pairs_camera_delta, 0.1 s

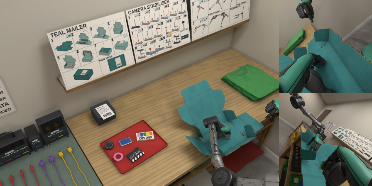R 723 134 1445, -56 60 58, -83 -33 -45, 0, tips 21 44 80, 18 46 124, 6 44 74, -10 40 66, -22 38 60. L 459 264 1442, 1 75 66, -86 35 -38, 84, tips 15 3 124, 21 -96 126, 4 -97 125, -12 -97 122, -27 -94 107. Base. Camera 2019, -2 -75 -66

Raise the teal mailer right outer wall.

R: position x=+15 y=+6 z=+2 rotation rx=-2.4 ry=+3.3 rz=+7.6 thumb thumb_x=+1 thumb_y=+0 thumb_z=+0 index index_x=+0 index_y=+3 index_z=+1 middle middle_x=+0 middle_y=+0 middle_z=+0 ring ring_x=+0 ring_y=+0 ring_z=+1 little little_x=+0 little_y=+0 little_z=+1 | L: position x=+0 y=+5 z=+3 rotation rx=-1.1 ry=-0.5 rz=+0.6 grip=+2 thumb thumb_x=+0 thumb_y=+0 thumb_z=+1 index index_x=+0 index_y=-1 index_z=+0 middle middle_x=-1 middle_y=-3 middle_z=+1 ring ring_x=+0 ring_y=+1 ring_z=+0 little little_x=-1 little_y=-3 little_z=-1 | base forward=+0 left=+0 turn_left=+0.0
